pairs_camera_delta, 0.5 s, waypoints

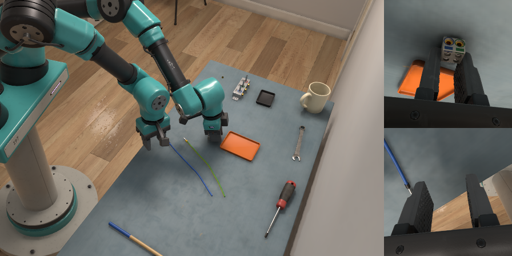R -123 43 1219, -4 72 69, -83 37 -43, 41. L 85 25 1309, 18 70 69, 16 -71 68, 19. Camera 983, 7 -69 -72

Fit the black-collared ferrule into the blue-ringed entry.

R: position x=+11 y=-7 z=+13 rotation rx=+0.0 ry=+0.2 rz=+0.2 | L: position x=-11 y=-32 z=-9 rotation rx=+5.3 ry=-24.5 rz=-17.3 grip=-19
